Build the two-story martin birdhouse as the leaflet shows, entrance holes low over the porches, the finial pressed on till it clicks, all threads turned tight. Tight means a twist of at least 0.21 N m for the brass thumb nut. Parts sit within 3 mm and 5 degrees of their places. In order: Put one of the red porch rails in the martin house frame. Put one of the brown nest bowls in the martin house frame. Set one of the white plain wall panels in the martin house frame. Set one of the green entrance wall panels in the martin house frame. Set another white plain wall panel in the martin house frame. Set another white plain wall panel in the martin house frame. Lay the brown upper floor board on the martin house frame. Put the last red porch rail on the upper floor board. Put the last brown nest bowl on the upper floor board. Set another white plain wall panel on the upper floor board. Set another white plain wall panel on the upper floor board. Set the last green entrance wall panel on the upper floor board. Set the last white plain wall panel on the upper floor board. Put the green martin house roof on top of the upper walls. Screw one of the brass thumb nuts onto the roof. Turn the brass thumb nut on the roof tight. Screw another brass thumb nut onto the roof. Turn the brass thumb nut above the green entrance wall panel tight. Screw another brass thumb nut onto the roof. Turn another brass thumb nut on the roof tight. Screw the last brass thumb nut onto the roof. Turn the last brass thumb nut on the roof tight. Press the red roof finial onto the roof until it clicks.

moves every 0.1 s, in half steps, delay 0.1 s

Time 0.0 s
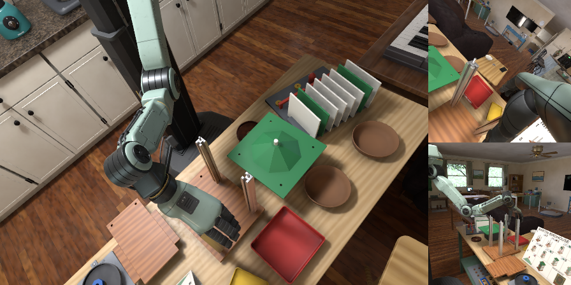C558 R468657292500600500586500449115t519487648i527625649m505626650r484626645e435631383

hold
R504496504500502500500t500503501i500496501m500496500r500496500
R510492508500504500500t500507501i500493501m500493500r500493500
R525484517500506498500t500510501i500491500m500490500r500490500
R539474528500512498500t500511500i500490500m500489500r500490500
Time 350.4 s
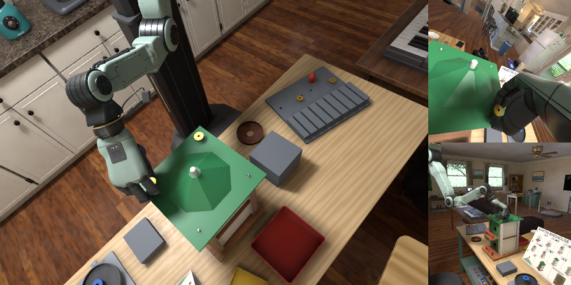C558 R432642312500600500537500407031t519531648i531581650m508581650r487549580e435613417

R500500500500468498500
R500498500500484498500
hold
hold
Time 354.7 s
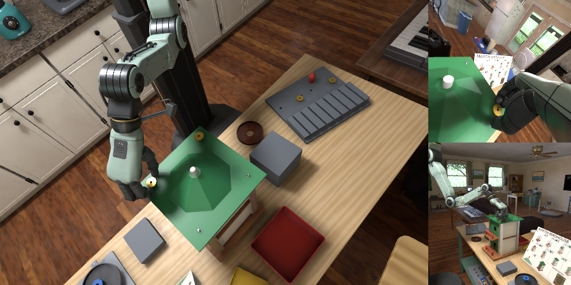C558 R431642312500600500470500405030t519532649i531581650m508580649r487548579e442616422

R500476500t500495500i500504500m500505500
R500462500i500504500
R504452502m500502500
R515454511500496500500
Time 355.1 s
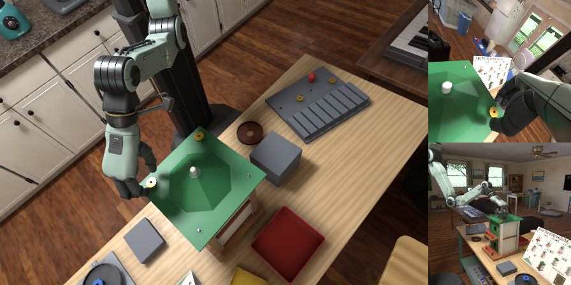C558 R431636312500600500470500405039t519527649i531585650m508585649r487548579e442616421

R531464523500490500500
R554470540498482500500
R576470553496476500500
R593476562496470500500
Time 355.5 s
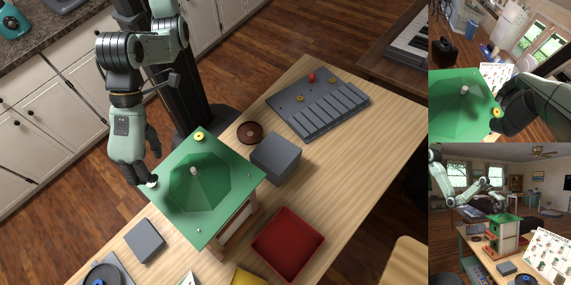C558 R443627320500600497482497402040t519527649i531586650m508586650r487548580e445618424

R603484569496464498500
R607498567498462498500
R609512563500460498500
R609526559500458498500
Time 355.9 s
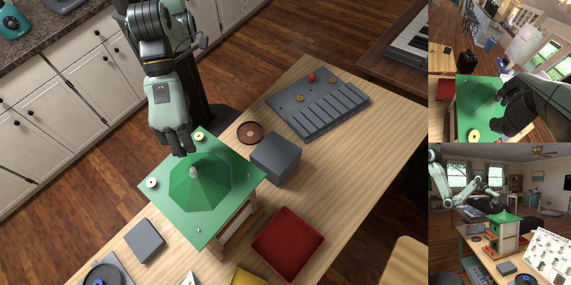C558 R466626335501600495511495401040t519527649i531586650m508586650r487548580e450622436

R609536555500456498500
R607546555502456498500
R602552554502458498500
R598558554502458498500
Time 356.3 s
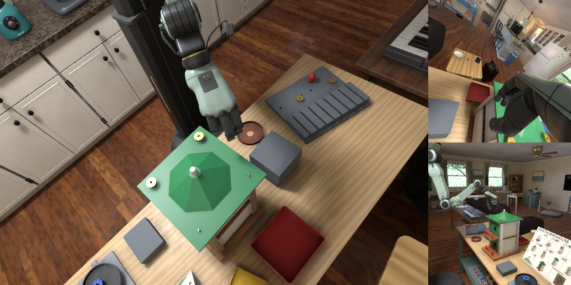C558 R489635347502600495542495409040t519527649i531586650m508586650r487548580e451624446

R597562558502458500500
R593566562502458500500
R589568564502460498500
R583572566502460498500
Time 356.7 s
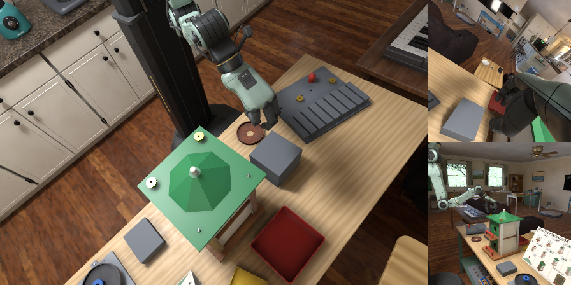C558 R507647359502600497565497424040t519527649i531586650m508586650r487548580e452625452

R579572569502460500500
R575574575502460500500
R571576577502458500500
R566578579502458500500
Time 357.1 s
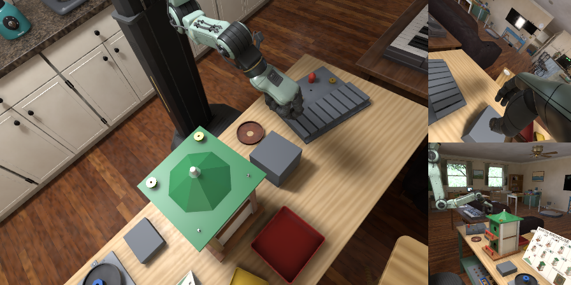C558 R524663375501600499585498447040t519527649i531586650m508586650r487548580e451626458

R562576581500460500500
R558576586500460498500
R554578588502460498500
R548580590502460500500
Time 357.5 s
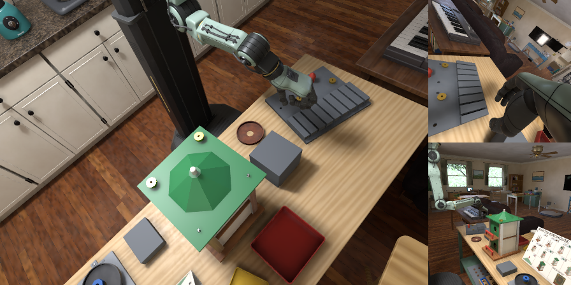C558 R539682395501600500598499479040t519527649i531586650m508586650r487548580e451626461

R544580590500460500500
R538578592500460500500
R534576591502462500500
R526566579502466498500
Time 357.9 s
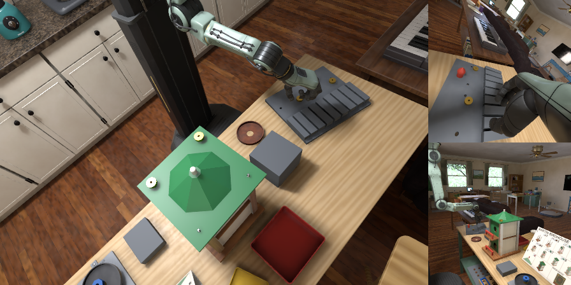C558 R547699415499600500600501509040t519527649i531586650m508586650r487548580e452626461

R519554563500472498500
R512538544500482498500
R505522526502490500500
R501510512502494500500
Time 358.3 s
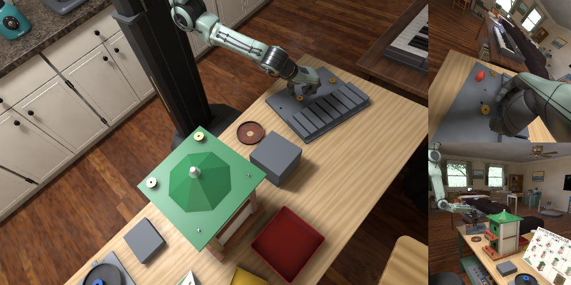C558 R550707426499600499597501525040t519527649i531586650m508586650r487548580e454626460

hold
hold
hold
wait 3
R502506504
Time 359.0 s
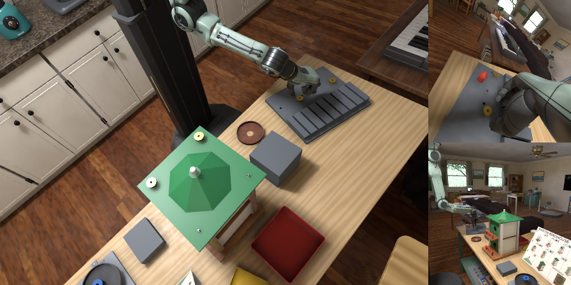C558 R550708426499600500597501526040t519527649i531586650m508586650r487548580e454626460

R502516510
R505526514
R505534516500502498500
R503536512
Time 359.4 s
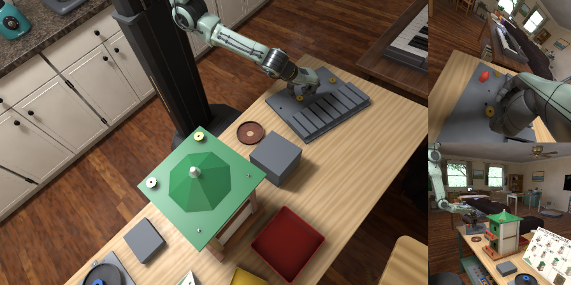C558 R551712428499600500597501525040t519527649i531586650m508586650r487548580e455626460

R500534504
R500526500
R500518500
R500510500
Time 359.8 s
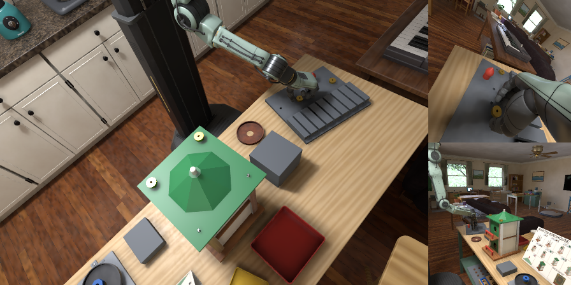C558 R551719429500600500597500525040t519527649i531586650m508586650r487548580e457626459

hold
hold
Rt500504500i500497500m500496500
Rt500508500i500494500m500493500
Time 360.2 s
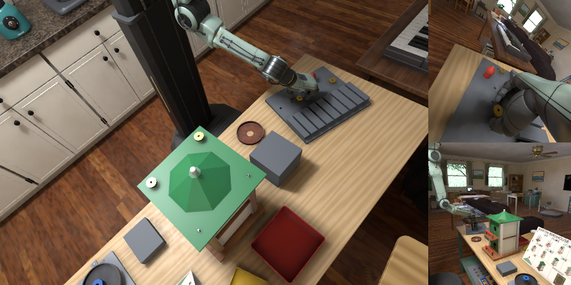C558 R551719429500600500597500525040t519527649i531586650m508585650r487548580e457625459

Rt500511500i500491500m500490500
Rt500512500i500489500
Rt500505500i500495500m500495500
Rt501500500i500495500m500499500
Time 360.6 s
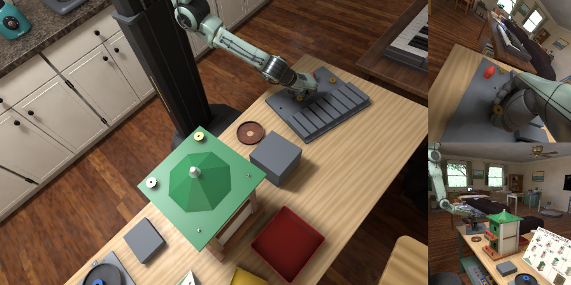C558 R551719429500600500597500525021t519535649i531575650m508576650r487548580e457626459

Rt501504499i500499500m500497499
Rt501510497i499497499m500495498r500500497
Rt502515496i499496498m499494497r500500496
Ri499495498
Rt501514496i499494498m500493497r500500497
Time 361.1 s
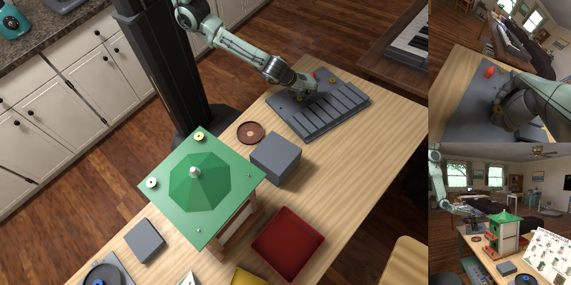C558 R551719429500600500597500525019t519537649i531574650m508575650r487548576e457626459

Rm500493498r500500497
Rt501513497r500500497
Rr500500497
Rr500501497
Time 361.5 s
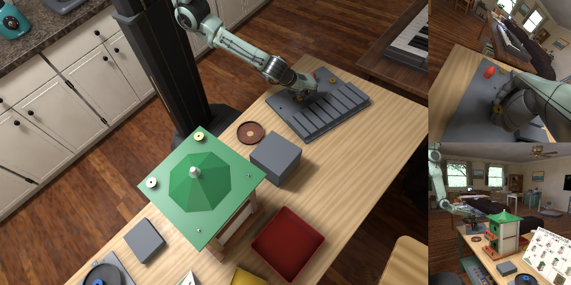C558 R551719429500600500597500525018t520538649i531574650m508575650r487548572e457626459

R500496500
R500484500t500513496r500501497
R500470498
R502458492
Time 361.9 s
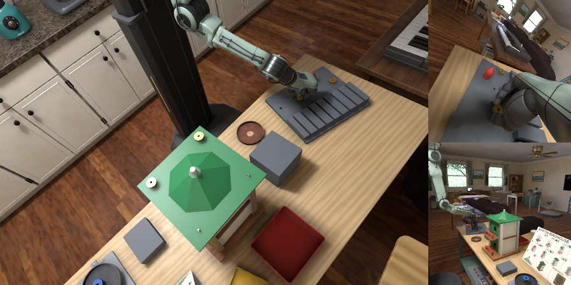C558 R551716429500600500597500525018t519538649i531574650m508575650r487550569e456626460

R503448476r499502499
R506440452
R507434430
R504426410500500502500
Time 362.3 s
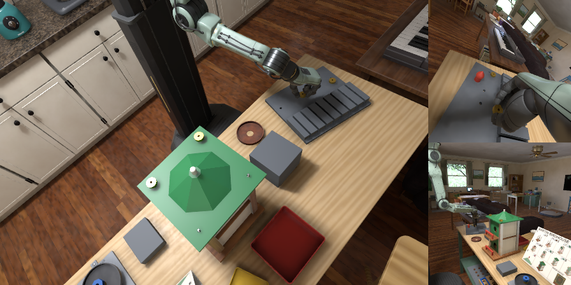C558 R552703420501600500597499525018t519538648i531574650m508575650r486552568e457625458

R498422400
R493422396
R489424396500502504500
R483424397
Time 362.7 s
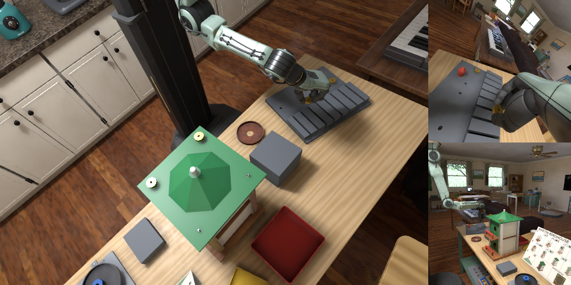C558 R550686398500600500597500524018t519538648i531574650m508575650r486552568e463623448

R477424397
R473426397498500502500
R469426397
R463428398
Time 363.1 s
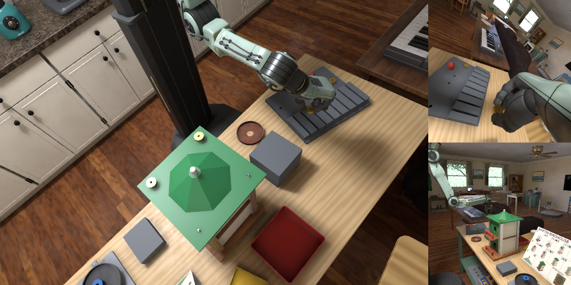C558 R546672378499600499597501524018t519538648i531574650m508575650r486552568e467620437

R458430400500502504500
R454430402
R450430404
R444432406498500502500t500512497r500500499
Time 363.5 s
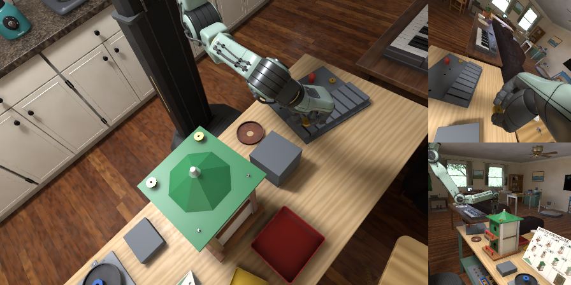C558 R534654353498600499597502523018t519538648i531574650m508575650r486552568e470611417

R438434409
R434436411
R430440413500500502500
R424444415
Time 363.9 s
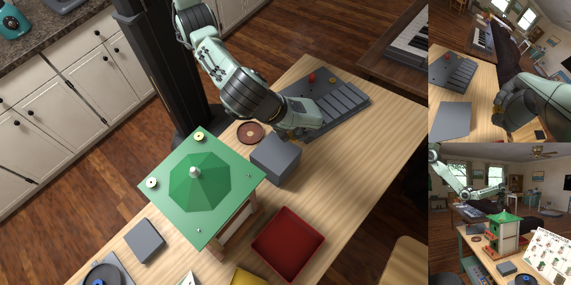C558 R520641333497600499597503523018t519538649i531574650m508575650r486552567e467601402

R418452418
R412468422500498500500
R415488432500496498500
R424506445500494498500
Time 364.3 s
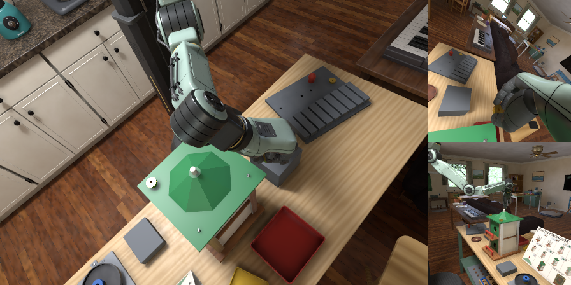C558 R501634316498600500597502525018t519538649i531574650m508575650r486552567e460588387

R442516463500496498500
R465516478500498498500
R484510491
hold
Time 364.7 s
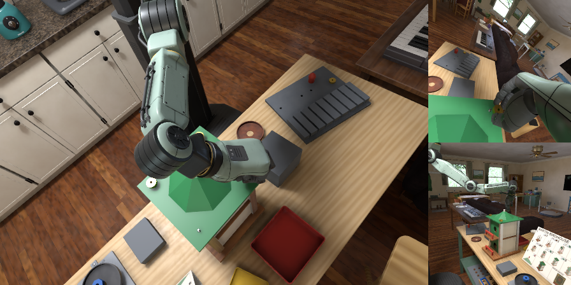C558 R492637310500600500596500527018t519538649i531574650m508575650r486552567e455582382

hold
R500500502
hold
hold
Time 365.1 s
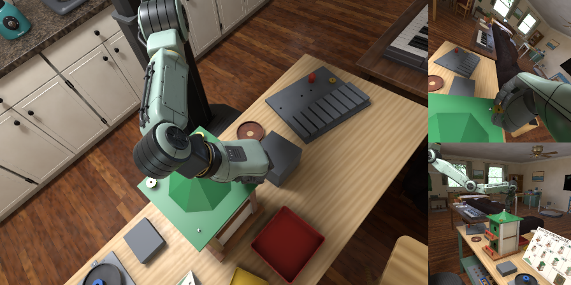C558 R492637310500600500596500527018t519538649i531574650m508575650r486552567e455583382

hold
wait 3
R500500500500498500500
hold
hold
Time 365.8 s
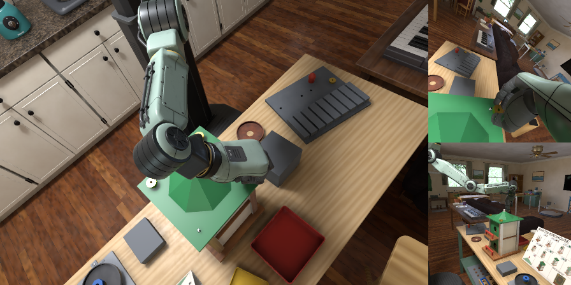C558 R492637310500600500596500528018t519538649i531574650m508575650r486552567e455582382

hold
R502504508
R505508514
R505512514
R504516510500502498500t499512497m500492497
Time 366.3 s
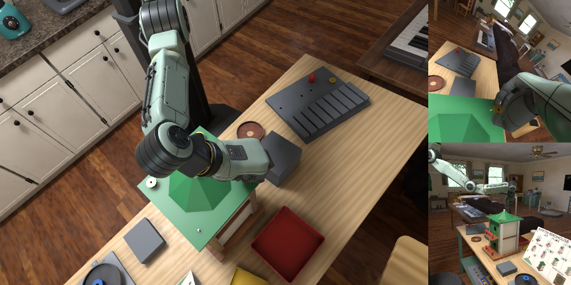C558 R493638312500600500596500528018t519538649i531574650m508575650r486552567e455584384

R502516506
R500512502500500500500
R500508500
hold
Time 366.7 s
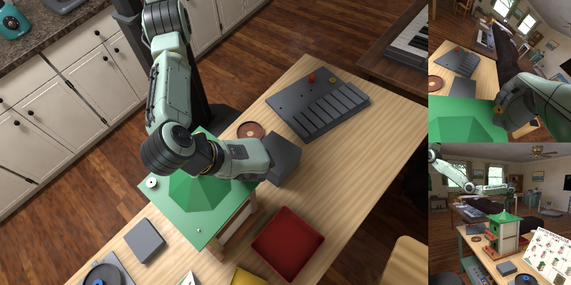C558 R493640313500600500596500527018t517537649i530573649m508575650r486552567e455586385

hold
hold
Rt502512497
hold
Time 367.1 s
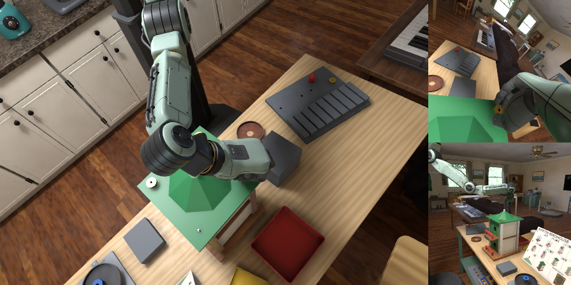C558 R493640313500600500596500527018t517537649i530573649m508575650r486552567e455586385

hold
R500500502
R500494502
R500488500
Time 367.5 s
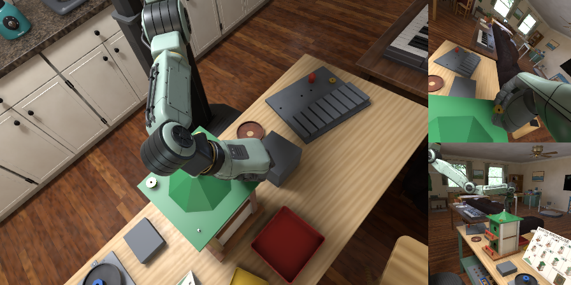C558 R493640313500600500596500527018t518537649i530573649m508575650r486552567e455586385

R500484500
R500488500
hold
hold
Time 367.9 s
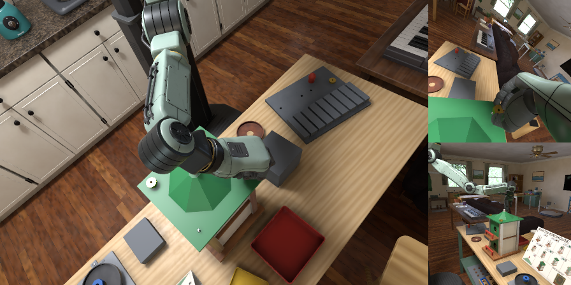C558 R493638313500600500596500527018t518537649i530574649m508575650r486552567e455586385

hold
hold
R500506504
R500512504
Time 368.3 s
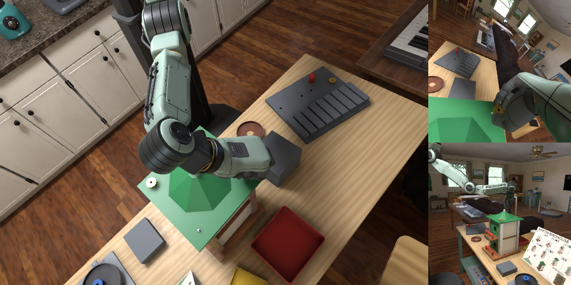C558 R493638313500600500596500527018t518537649i530574649m508575650r486552567e455586385

R500514504502500500500
R500512502
R500508500
R500504500
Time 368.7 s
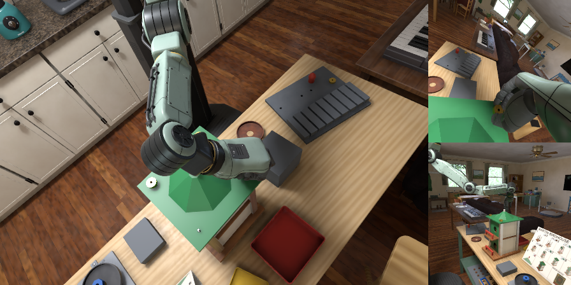C558 R493641314500600501596500527018t518537649i530574649m508575650r486552567e455586385

Rt501509498i500497500m500494498
hold
Ri499497499m500494497
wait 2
R500500500500510500500
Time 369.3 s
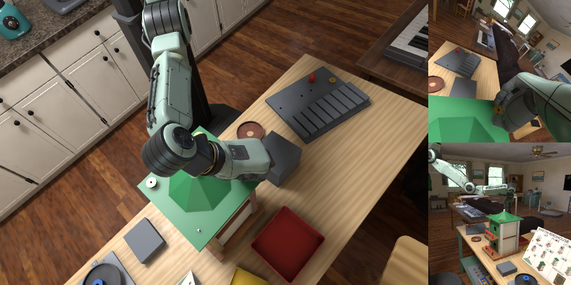C558 R493641314500600501596500527019t519537649i530574650m508575650r486552567e455586385

R500500500500522500500
R500500502498540500500
R500500500498558500500
R500500500500570500500
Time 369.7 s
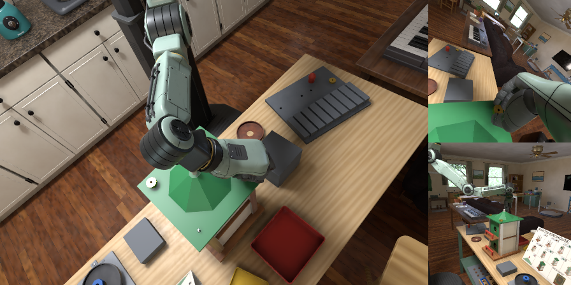C558 R493641314500600500600500505019t519537649i530574650m508575649r486552567e454596393

R500500502500576500500t501512497i499495499m500493498
R500500502498578500500t501513496m500492497
R500500500498578500500
R500500500498574500500i499494498
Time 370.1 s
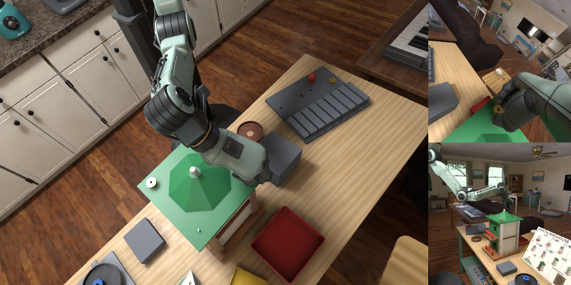C558 R493641314500600500586500449018t519538649i530574650m508575650r486552567e454608408

R500500502498568500500t501512497
R500500500498556500500
R500500500500538500500
R498500500500520500500
